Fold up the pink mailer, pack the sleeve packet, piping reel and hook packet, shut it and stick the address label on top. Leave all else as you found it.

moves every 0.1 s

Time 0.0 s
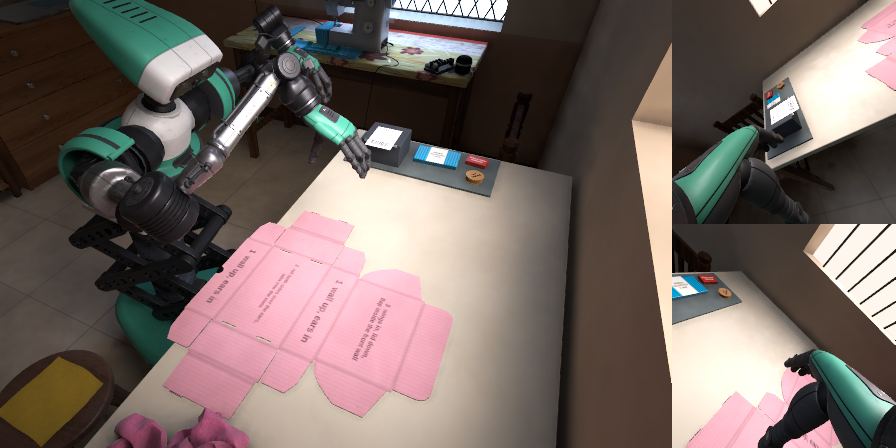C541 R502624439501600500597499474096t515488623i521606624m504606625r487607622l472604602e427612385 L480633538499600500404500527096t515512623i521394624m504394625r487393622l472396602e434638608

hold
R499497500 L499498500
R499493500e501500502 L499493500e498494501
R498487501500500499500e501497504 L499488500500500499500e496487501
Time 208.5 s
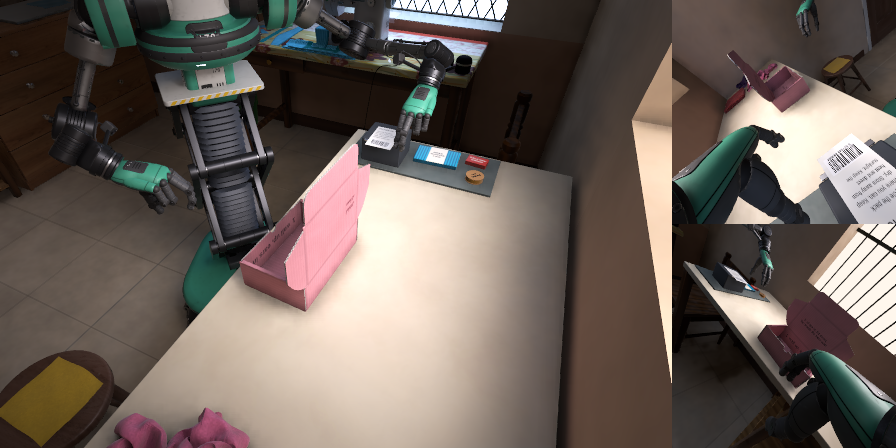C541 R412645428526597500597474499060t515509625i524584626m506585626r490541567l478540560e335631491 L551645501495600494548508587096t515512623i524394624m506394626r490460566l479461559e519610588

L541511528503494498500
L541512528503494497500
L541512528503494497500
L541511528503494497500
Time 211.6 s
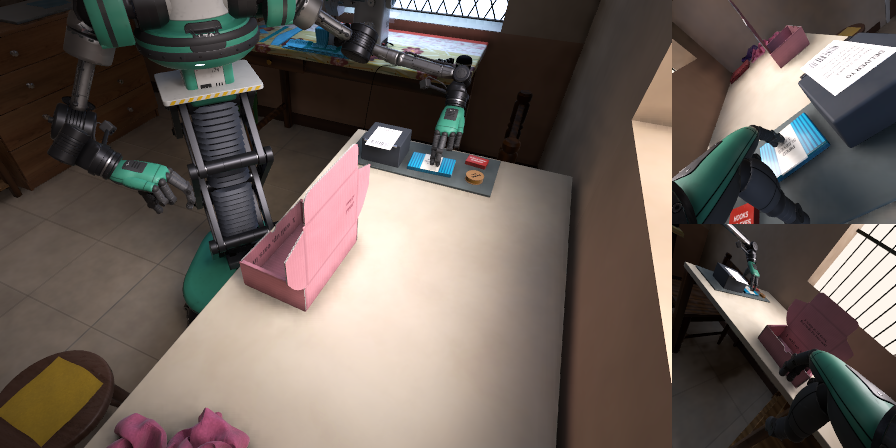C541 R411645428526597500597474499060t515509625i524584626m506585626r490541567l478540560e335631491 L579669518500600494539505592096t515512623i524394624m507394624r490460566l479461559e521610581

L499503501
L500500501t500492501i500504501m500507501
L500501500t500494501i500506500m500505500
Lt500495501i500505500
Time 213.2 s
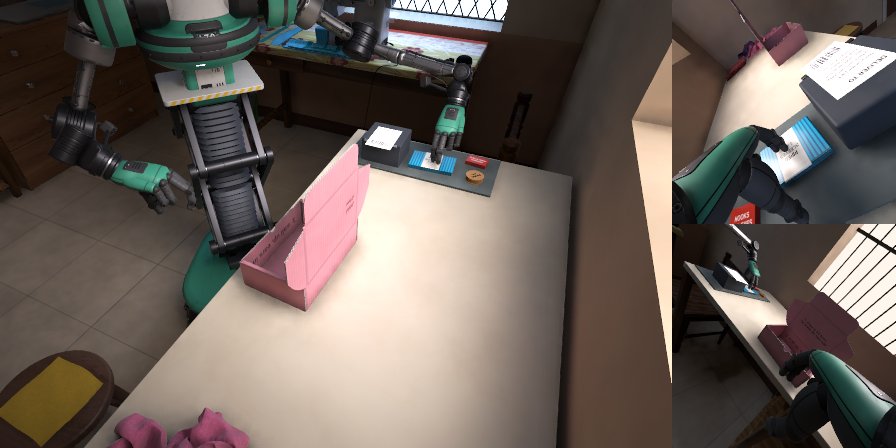C541 R412645428526597500597474499060t515509625i524584626m506585626r490541567l478540560e335631491 L578668518500600499539501592083t515508624i523415625m506405625r490460566l479461559e521609582

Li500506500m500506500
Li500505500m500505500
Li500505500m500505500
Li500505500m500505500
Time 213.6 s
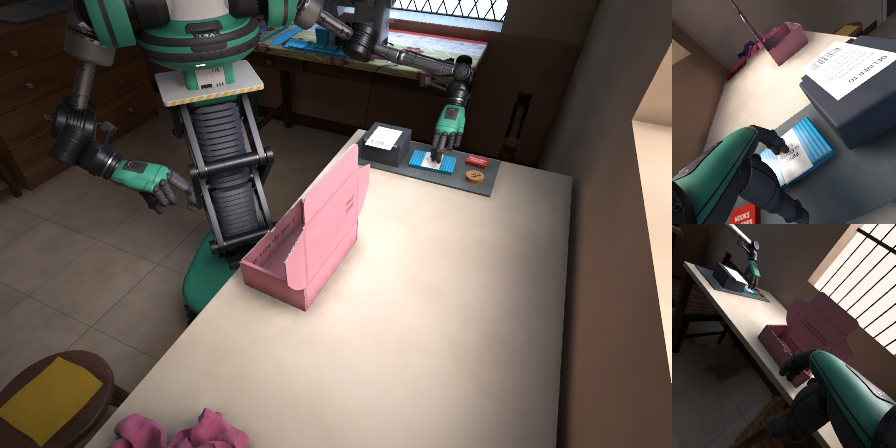C541 R412645428526597500597474499060t515509625i524584626m506585626r490541567l478540560e335631491 L578668518500600499539501592079t515508624i524418625m506411625r490460566l479461559e521609582

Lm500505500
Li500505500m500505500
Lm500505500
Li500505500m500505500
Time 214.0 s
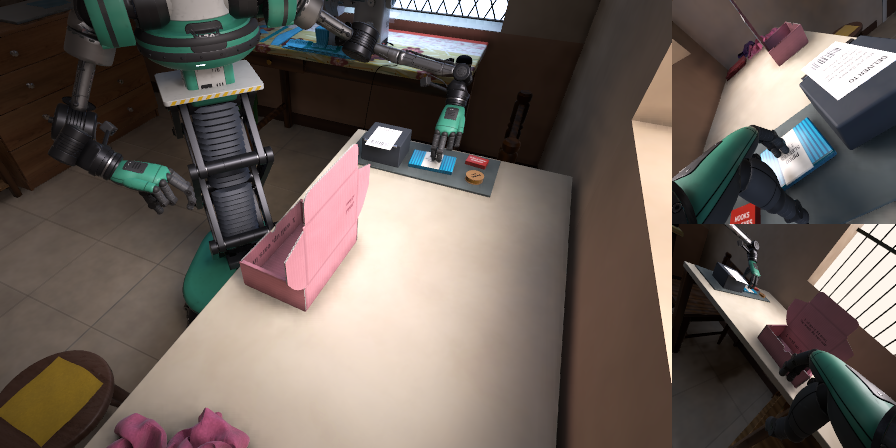C541 R412645428526597500597474499060t515509625i524584626m506585626r490541567l478540560e335631491 L578668518500600499539501592075t515508624i524419625m506417625r490460566l479461559e521609582

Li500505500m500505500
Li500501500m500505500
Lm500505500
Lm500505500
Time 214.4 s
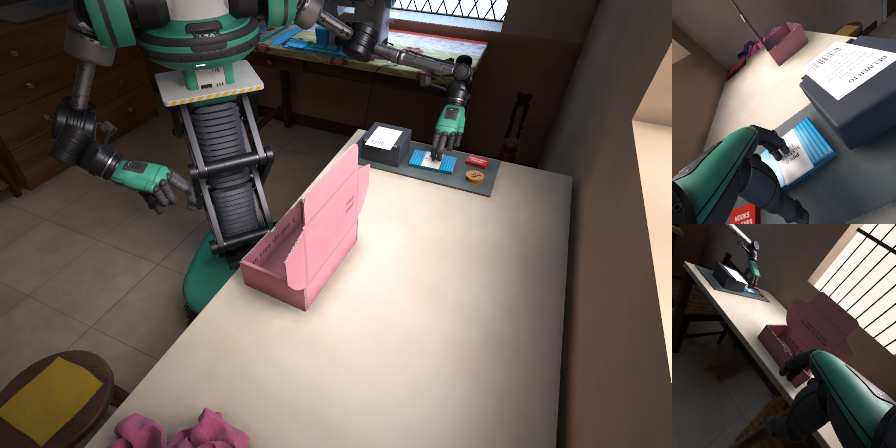C541 R412645428526597500597474499060t515509625i524584626m506585626r490541567l478540560e335631491 L578668518500600499539501592072t515508624i524419625m506423625r490460566l479461559e521609582

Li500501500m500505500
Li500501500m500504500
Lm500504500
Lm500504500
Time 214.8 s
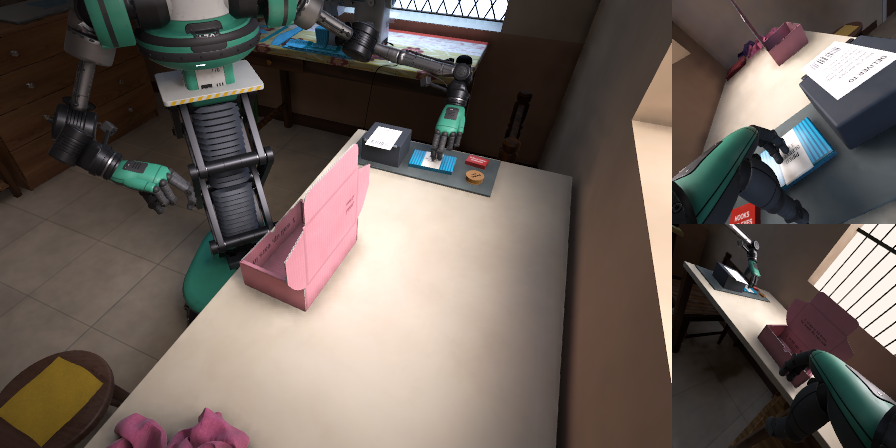C541 R412645428526597500597474499060t515509625i524584626m506585626r490541567l478540560e335631491 L578668519500600499539501592069t515508624i524419625m506429625r490460566l479461559e521609582

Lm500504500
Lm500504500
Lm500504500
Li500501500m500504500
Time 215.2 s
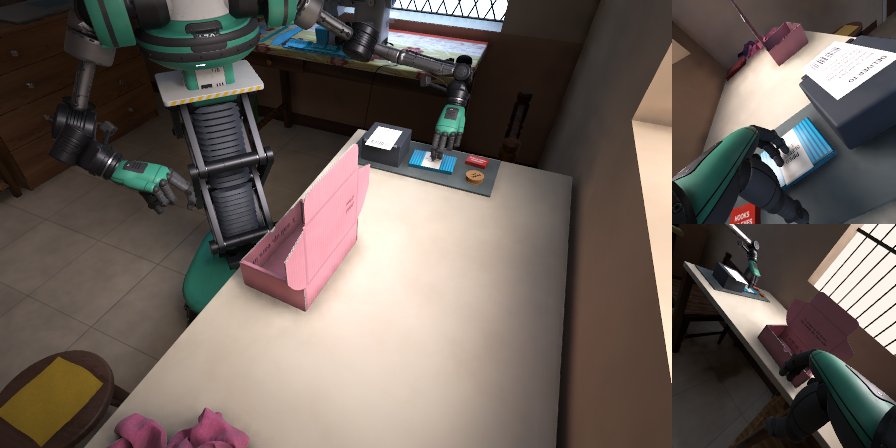C541 R412645428526597500597474499060t515509625i524584626m506585626r490541567l478540560e335631491 L578668519500600499539501592067t515508624i524419625m506434625r490460566l479461559e521609582

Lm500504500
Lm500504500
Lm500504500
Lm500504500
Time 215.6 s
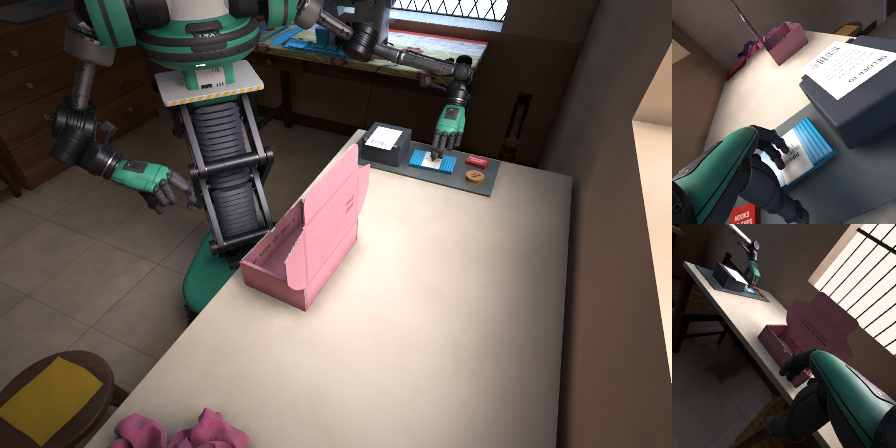C541 R412645428526597500597474499060t515509625i524584626m506585626r490541567l478540560e335631491 L578668519500600499539501592064t515508624i524419625m506439625r490460566l479461559e521609582

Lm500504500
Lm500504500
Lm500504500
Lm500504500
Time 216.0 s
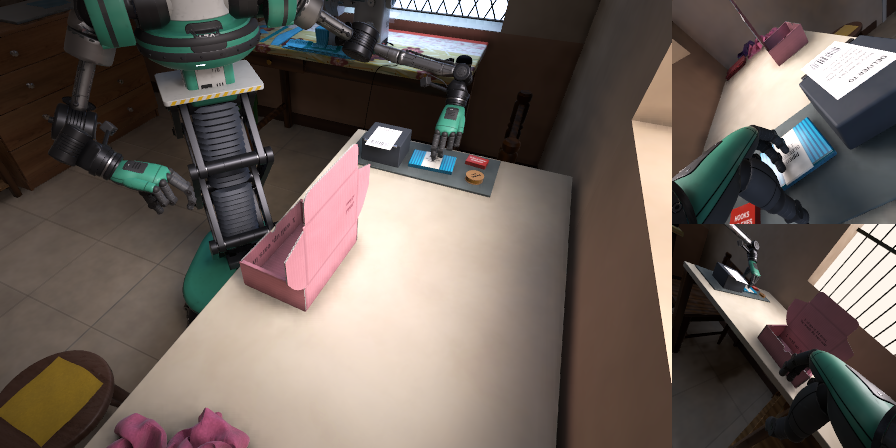C541 R412645428526597500597474499060t515509625i524584626m506585626r490541567l478540560e335631491 L578668519500600499539501592062t515508624i524419625m506444625r490460566l479461559e521609582

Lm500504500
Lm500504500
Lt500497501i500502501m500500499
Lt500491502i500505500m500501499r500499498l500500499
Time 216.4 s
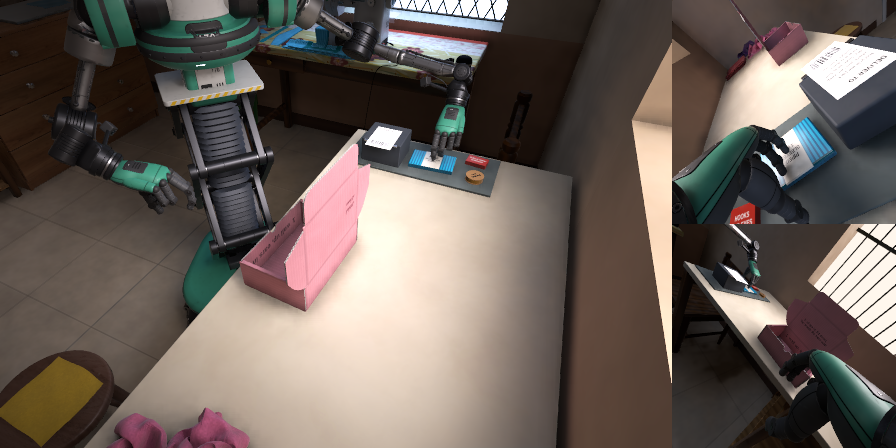C541 R412645428526597500597474499060t515509625i524584626m506585626r490541567l478540560e335631491 L578668519500600499539501592059t515508624i524419625m506448625r490460566l479461559e521609582

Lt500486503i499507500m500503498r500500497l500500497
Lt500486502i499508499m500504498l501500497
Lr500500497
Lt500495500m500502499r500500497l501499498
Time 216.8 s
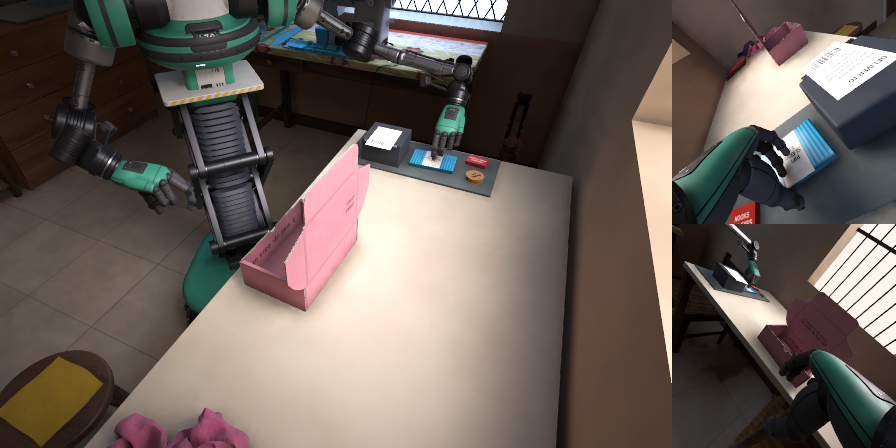C541 R412645428526597500597474499060t515509625i524584626m506585626r490541567l478540560e335631491 L578668518500600499539501592039t515492627i523424625m506451622r490460563l479461556e521609582

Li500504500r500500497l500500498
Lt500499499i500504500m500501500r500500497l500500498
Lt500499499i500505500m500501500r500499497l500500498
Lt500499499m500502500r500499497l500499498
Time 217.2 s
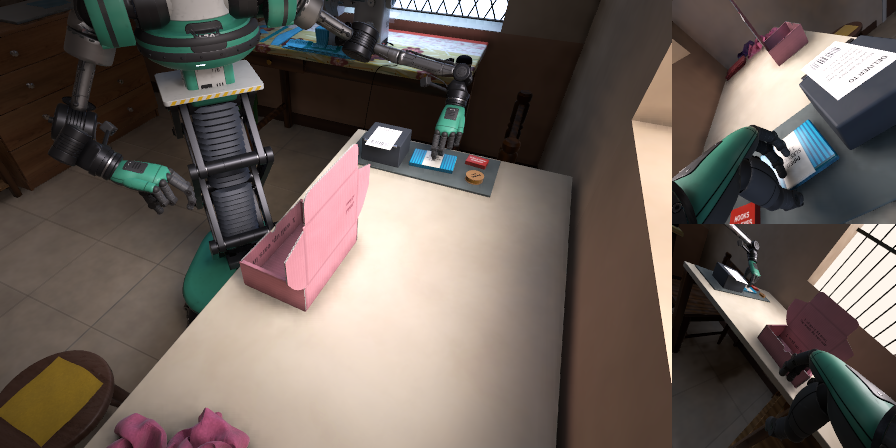C541 R412645428526597500597474499060t515509625i524584626m506585626r490541567l478540560e335631491 L578668518500600499539501592036t515489626i523425625m506452622r490460560l479460554e521609582

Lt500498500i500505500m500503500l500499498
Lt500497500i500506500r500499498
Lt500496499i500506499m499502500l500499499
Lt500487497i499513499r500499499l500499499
